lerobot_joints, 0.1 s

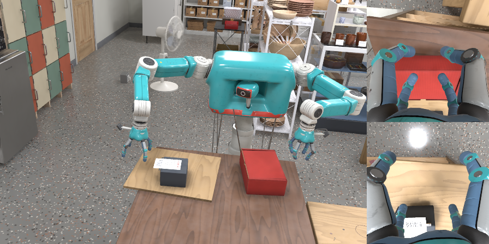R joints 82 74 -94 72 99 -73 -118, 521 -514 108, 0 -11 -99, -67 74 -8, 118, tips 0 -66 123, 66 0 123, 0 66 123, -66 0 123. L joints 75 48 -60 92 -94 94 106, 500 196 148, 0 -4 -100, 66 75 -3, 55, tips 0 34 123, 34 0 123, 0 -34 123, -34 0 123. Torso joints 411. Base. Camera 1861 -228 940, -89 -6 -45, -8 100 4
{"right_j1.pos": 81.6, "right_j2.pos": 74.0, "right_j3.pos": -93.5, "right_j4.pos": 72.5, "right_j5.pos": 99.0, "right_j6.pos": -73.5, "right_j7.pos": -118.2, "right_grip.pos": 94, "right_thumb_x.pos": 0.0, "right_thumb_y.pos": -65.9, "right_thumb_z.pos": 123.3, "right_index_x.pos": 65.7, "right_index_y.pos": 0.0, "right_index_z.pos": 123.4, "right_middle_x.pos": 0.0, "right_middle_y.pos": 65.5, "right_middle_z.pos": 122.9, "right_ring_x.pos": -65.5, "right_ring_y.pos": 0.0, "right_ring_z.pos": 123.3, "left_j1.pos": 74.5, "left_j2.pos": 48.4, "left_j3.pos": -60.4, "left_j4.pos": 92.5, "left_j5.pos": -94.1, "left_j6.pos": 94.2, "left_j7.pos": 106.4, "left_grip.pos": 44, "left_thumb_x.pos": 0.0, "left_thumb_y.pos": 34.3, "left_thumb_z.pos": 123.3, "left_index_x.pos": 34.3, "left_index_y.pos": 0.0, "left_index_z.pos": 123.0, "left_middle_x.pos": 0.0, "left_middle_y.pos": -34.2, "left_middle_z.pos": 123.1, "left_ring_x.pos": -34.2, "left_ring_y.pos": 0.0, "left_ring_z.pos": 123.1, "t1.pos": 410.8, "forward.pos": 0.0, "left.pos": 0.0, "turn_left.pos": 0.0}

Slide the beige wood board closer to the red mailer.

{"right_j1.pos": 76.8, "right_j2.pos": 72.9, "right_j3.pos": -93.9, "right_j4.pos": 64.8, "right_j5.pos": 96.6, "right_j6.pos": -71.1, "right_j7.pos": -124.1, "right_grip.pos": 94, "right_thumb_x.pos": 0.0, "right_thumb_y.pos": -66.2, "right_thumb_z.pos": 123.2, "right_index_x.pos": 66.1, "right_index_y.pos": 0.0, "right_index_z.pos": 123.3, "right_middle_x.pos": 0.0, "right_middle_y.pos": 66.7, "right_middle_z.pos": 122.6, "right_ring_x.pos": -66.2, "right_ring_y.pos": 0.0, "right_ring_z.pos": 123.2, "left_j1.pos": 74.5, "left_j2.pos": 48.3, "left_j3.pos": -60.4, "left_j4.pos": 92.5, "left_j5.pos": -94.1, "left_j6.pos": 94.2, "left_j7.pos": 106.3, "left_grip.pos": 44, "left_thumb_x.pos": 0.0, "left_thumb_y.pos": 34.3, "left_thumb_z.pos": 123.3, "left_index_x.pos": 34.3, "left_index_y.pos": 0.0, "left_index_z.pos": 123.0, "left_middle_x.pos": 0.0, "left_middle_y.pos": -34.5, "left_middle_z.pos": 123.1, "left_ring_x.pos": -34.5, "left_ring_y.pos": 0.0, "left_ring_z.pos": 123.1, "t1.pos": 410.8, "forward.pos": 0.0, "left.pos": 0.0, "turn_left.pos": 0.0}
